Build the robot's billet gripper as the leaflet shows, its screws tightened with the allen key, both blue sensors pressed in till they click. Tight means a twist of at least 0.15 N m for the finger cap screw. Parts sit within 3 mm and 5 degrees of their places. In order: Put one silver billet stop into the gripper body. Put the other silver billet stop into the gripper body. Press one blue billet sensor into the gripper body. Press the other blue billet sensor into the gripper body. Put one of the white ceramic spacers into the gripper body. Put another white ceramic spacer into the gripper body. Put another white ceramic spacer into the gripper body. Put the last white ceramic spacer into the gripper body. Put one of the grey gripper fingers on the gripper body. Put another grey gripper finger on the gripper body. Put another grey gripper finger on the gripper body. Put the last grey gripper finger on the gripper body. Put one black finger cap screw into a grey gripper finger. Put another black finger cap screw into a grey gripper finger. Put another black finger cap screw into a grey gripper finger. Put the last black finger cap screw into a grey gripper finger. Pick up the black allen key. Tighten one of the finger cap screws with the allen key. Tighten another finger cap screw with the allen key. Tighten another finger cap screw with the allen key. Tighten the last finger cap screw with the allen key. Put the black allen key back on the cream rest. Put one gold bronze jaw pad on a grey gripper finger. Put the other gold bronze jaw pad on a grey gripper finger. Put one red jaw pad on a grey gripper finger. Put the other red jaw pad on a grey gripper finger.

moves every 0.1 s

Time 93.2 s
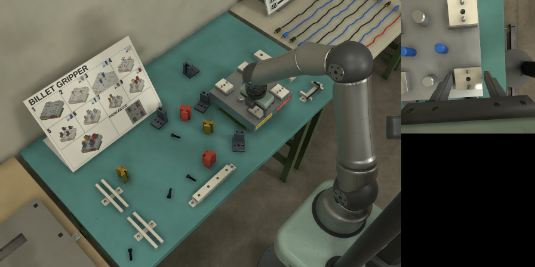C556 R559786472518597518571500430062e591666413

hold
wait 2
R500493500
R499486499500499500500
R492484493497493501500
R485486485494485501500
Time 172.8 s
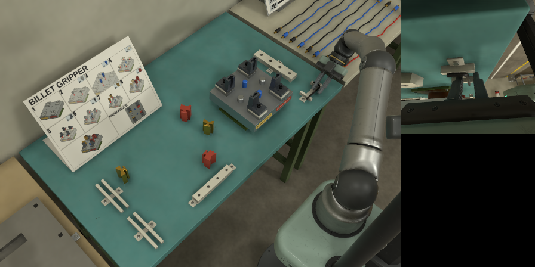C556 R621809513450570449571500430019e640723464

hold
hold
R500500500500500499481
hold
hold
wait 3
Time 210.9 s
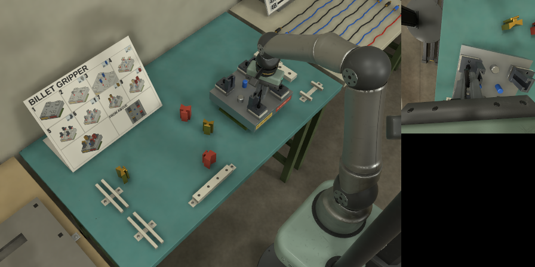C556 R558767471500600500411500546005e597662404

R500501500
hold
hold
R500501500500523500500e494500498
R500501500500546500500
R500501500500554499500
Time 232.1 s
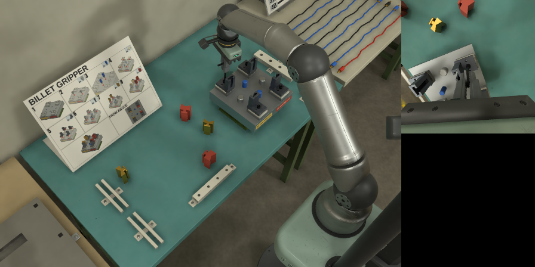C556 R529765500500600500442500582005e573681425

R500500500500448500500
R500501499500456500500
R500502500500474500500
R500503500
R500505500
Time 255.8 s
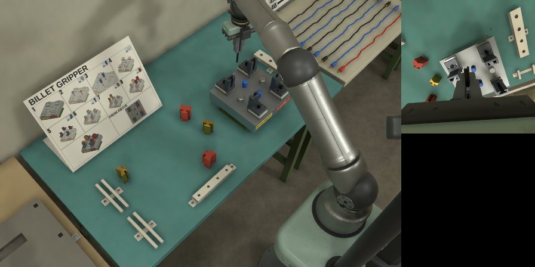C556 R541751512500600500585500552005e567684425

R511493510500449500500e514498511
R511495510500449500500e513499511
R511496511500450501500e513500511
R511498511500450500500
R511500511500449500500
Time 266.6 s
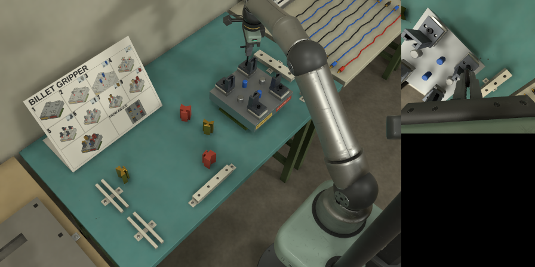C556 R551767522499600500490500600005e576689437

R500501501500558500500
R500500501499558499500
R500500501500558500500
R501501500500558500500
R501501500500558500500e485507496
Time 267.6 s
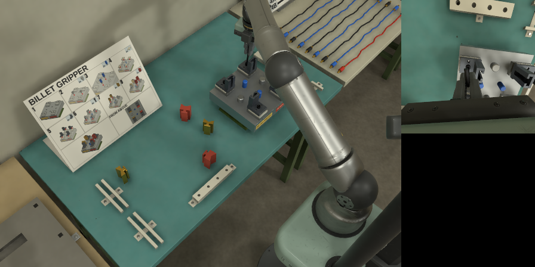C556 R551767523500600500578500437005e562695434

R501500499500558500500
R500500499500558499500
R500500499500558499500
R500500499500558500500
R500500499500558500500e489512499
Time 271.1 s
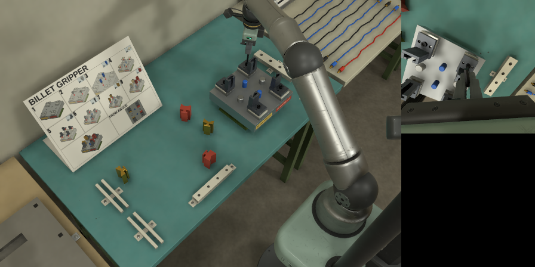C556 R551765522500600500510500599005e573689436

R500500499500442500500
R500499500500443500500
R500500500500448500500
R500501500500456500500
R500502500500474500500
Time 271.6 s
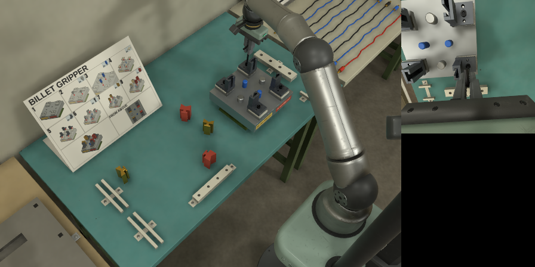C556 R551765522500600500425500567005e580688438

R500503500
R500505499500499500500
R500506499
R500504500
hold
hold
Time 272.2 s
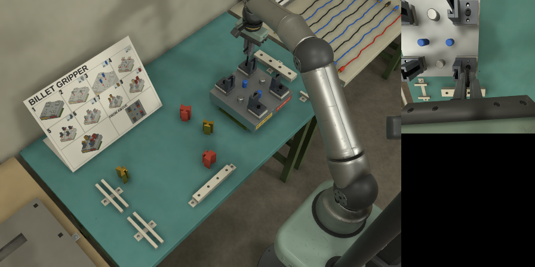C556 R551767522500600500423500564005e580688439

R500501500500523500500e492502498
R500501500500546500500
R500501500500555500500
R500501501500557500500
R500501501499558500500
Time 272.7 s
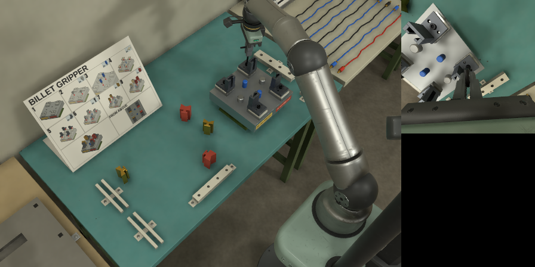C556 R551767522499600501480499598005e575689437

R500500501499558500500e484506496
R500500500500558500500
R500500500500558499500
R501500500500558500500
R501500500500558500500
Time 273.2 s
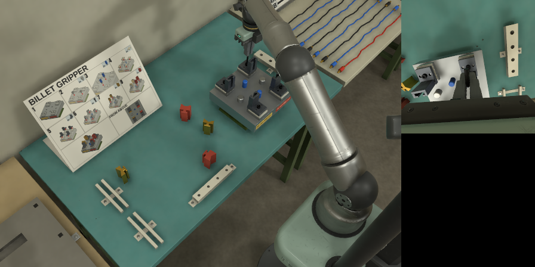C556 R551767523500600500586500552005e568692435

R501500500500558500500
R501500500499558500500e486510498
R501500500500558500500
R500500499500558499500
R501500499500558499500
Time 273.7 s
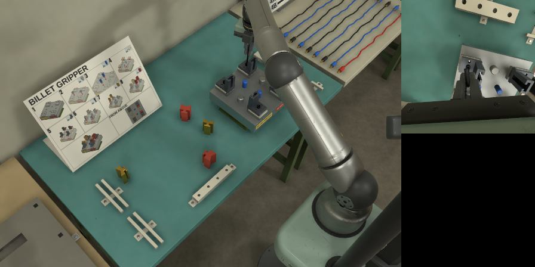C556 R551767523500600500584500446005e561696433

R501500499500558500500
R501501499500558500500e488511499
R500501499500558500500
R500500499499558499500
R500500499500558500500
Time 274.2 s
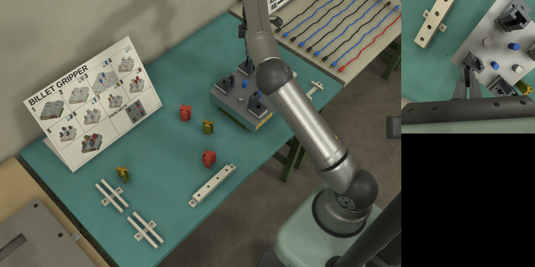C556 R551767523500600500489500401005e555701433

R500501499500558500500e489511499
R500501499500558500500
R500500499499557499500
R500500499500552500500
R500500499500532500500
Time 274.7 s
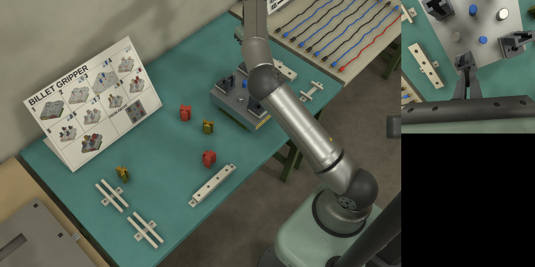C556 R551767522500600499411500455005e551706432

hold
R500500500
hold
hold
R500495500500497500500e499502500
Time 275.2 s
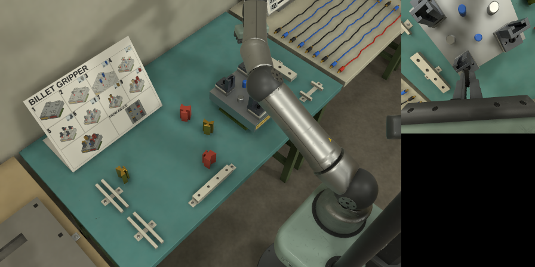C556 R551767522500600500404500471005e550706432

R500491500500491500500
R500493500500472500500
R501498500500452500500
R501501500500443500500
R501500500500442500500e507492501
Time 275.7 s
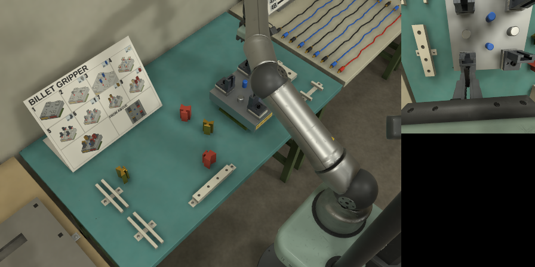C556 R551765522500600500441500420005e553703432

R500500500500442499500
R499500501500442500500
R500499501500442500500
R501499501500442500500
R500500500500442500500
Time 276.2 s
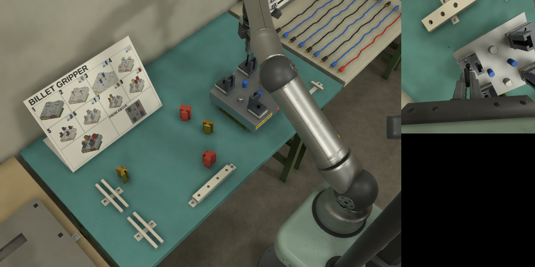C556 R551765523500600500546500411005e559697433

R500500501500442500500e509493502
R500500500500442499500
R499500500500442499500
R500500500499442500500
R500500500499442500500
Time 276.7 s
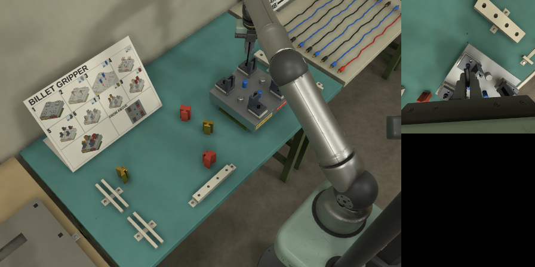C556 R551765523500600500600500502005e565693434

R499500500500442500500e510494502
R499499500500442500500
R500500500500442500500
R500500500500442500500
R499500499500442500500
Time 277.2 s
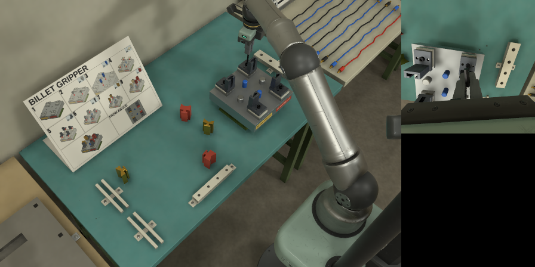C556 R551765523500600500542500591005e572690436

R499500499500442500500e510496502
R501500499500442500500
R500500499500443500500
R500500500500448500500
R500501500500456500500
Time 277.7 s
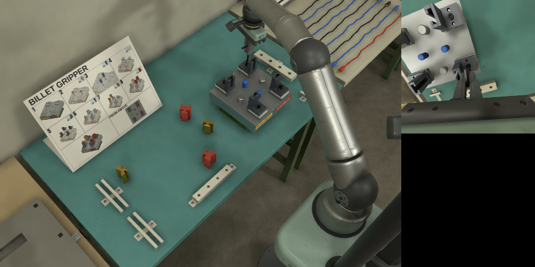C556 R551765522500600500440500580005e578688438

R500502500500474500500
R500502500
R500505500500499500500
R500506500
R500504500
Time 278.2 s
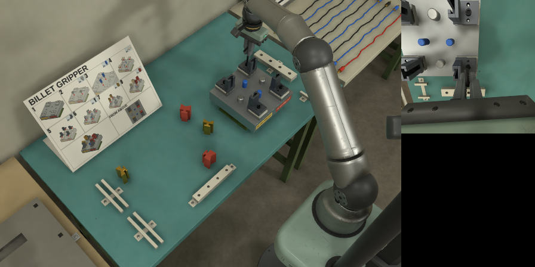C556 R551767522500600500423500564005e579688439

hold
hold
R500500500500523500500e492502497
R500500500500546500500
R500501500500554500500
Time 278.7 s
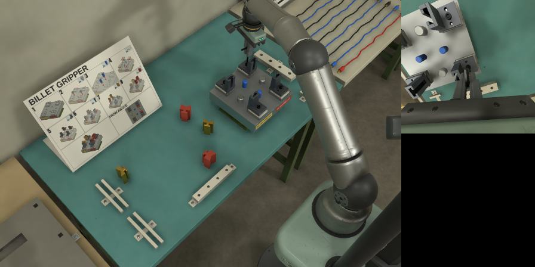C556 R551767522499600500459500591005e577688438

R500501500500557500500
R500501501499558500500
R500501501499558500500e485506497
R500500500500558500500
R500500500500558499500
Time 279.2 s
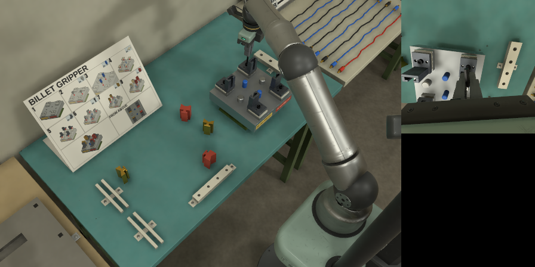C556 R551767523499600500554500584005e570690436

R501500500500558500500
R501500500500558500500
R501500500500558500500e486509497
R501500500499558500500
R501500500500558499500
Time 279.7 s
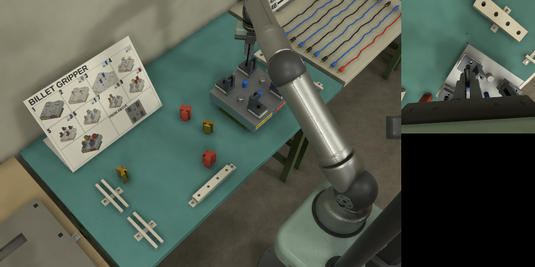C556 R551767523500600500597500477005e563694434

R501500499500558499500
R501500499500559500500
R501500499500559500500e487511498
R500500499500558500500
R500500499500558499500
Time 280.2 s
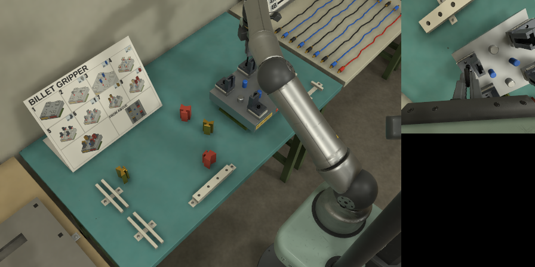C556 R551767523500600500522500402005e557699433

R500501499500558500500
R500501499500558500500e489511499
R500501499500558500500
R500501499500558500500
R500501499500557500500
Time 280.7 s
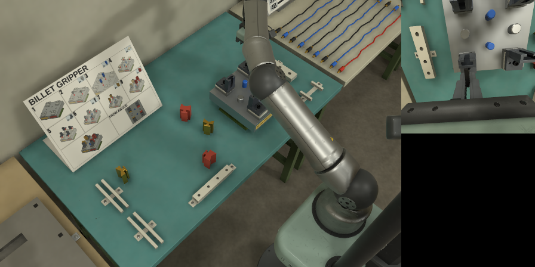C556 R551768522500600500422500437005e552704432

R500500500499552500500e492512501
R500500500499533500500
hold
hold
hold
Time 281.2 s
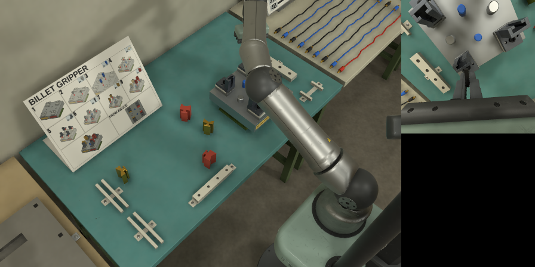C556 R551768522500600500404499472005e550707432

R500496499500497499500
R500491499500491499500
R500492500499471500500
R501498501499452500500
R501500501500444500500e507491500
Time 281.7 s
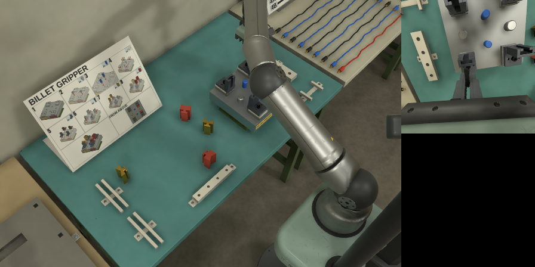C556 R551765522501600499431500427005e552704432

R500500500500442501500
R500500500500442501500
R501500501500442500500
R500500500500442500500e508493501
R500500501500442500500
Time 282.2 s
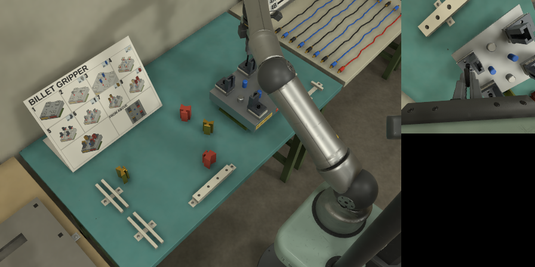C556 R551765523500600500535500406005e557699433

R500500501500442500500
R500499501500442500500
R499499500500442500500
R499500500500442500500e509493501
R500500500500442500500
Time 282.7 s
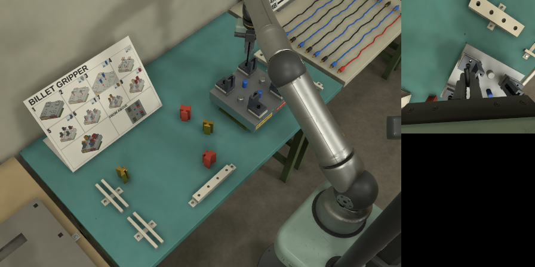C556 R551765523500600500600500491005e563694434

R500500500500442500500
R500499500500442500500
R499500500500442500500
R499500500500442500500e509495502
R500500499500442500500
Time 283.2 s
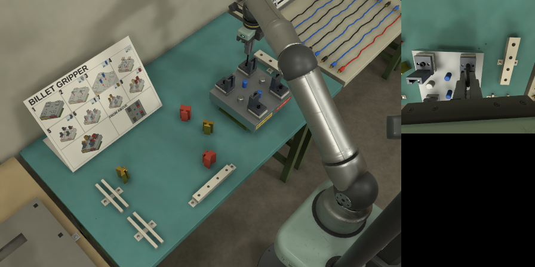C556 R551765523499600500552500585005e570691435

R500500499500442499500
R500500500500442500500
R500500500500442500500
R500500499500443500500
R500500499500448500500
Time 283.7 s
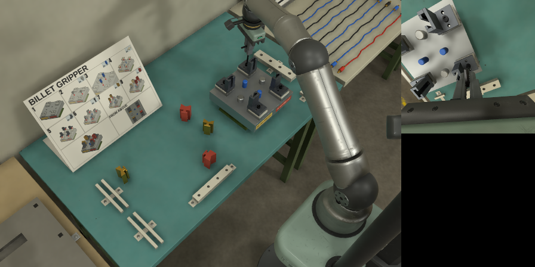C556 R551765522500600500456500590005e577688438

R500501500500456500500e507499502
R500502500500475500500
R500503500500492500500
R500504500
R500506500
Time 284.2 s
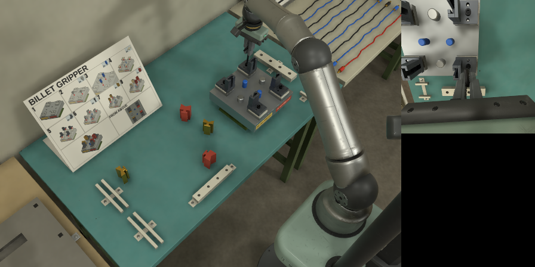C556 R551766522500600500423500564005e579688439

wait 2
R499502499
R499499499
hold
R499500501
R499501500
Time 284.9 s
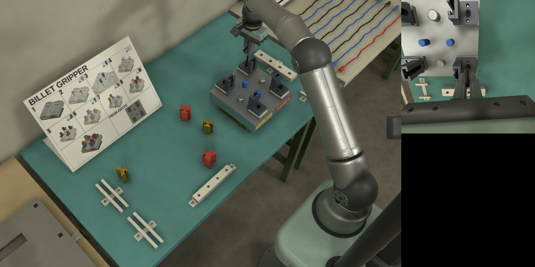C556 R551766522500600500424500564005e578688439

R500501499
R501501499
R501501500
R500503500
R500504500
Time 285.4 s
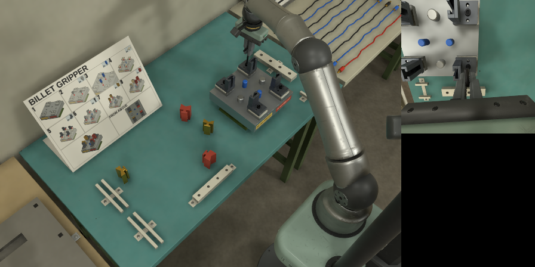C556 R551767522500600500424500565005e579688438

R500503500
hold
hold
R500500500500522500500
R500500500500545500500
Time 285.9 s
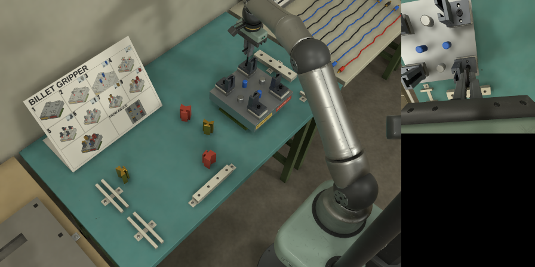C556 R551768522500600500433500574005e578688438

R500501500500555500500
R500501500500557500500e485505495
R500501500500558500500
R500501500500558500500
R500501500500558500500
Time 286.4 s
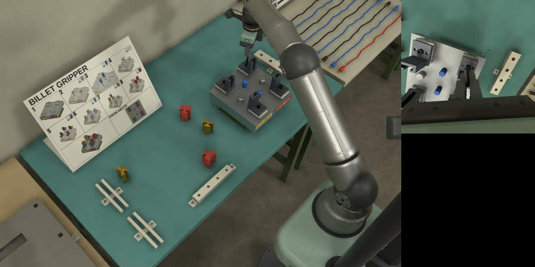C556 R551768523499600501545499589005e571690436

R500501500499558500500
R500501500499558500500e486508498
R501501500500558500500
R501500500500559500500
R501500500499559500500
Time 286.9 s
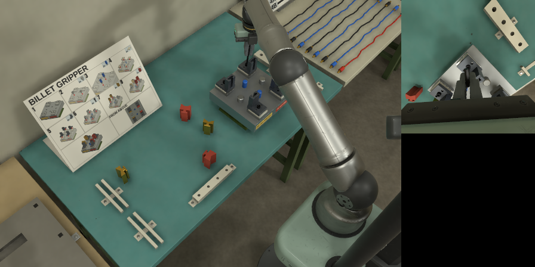C556 R551768523500600501600500510005e564694434

R501500500499558500500e486511498
R500500499500558500500
R500500499500558499500
R500500499500556500500
R500500499500546500500
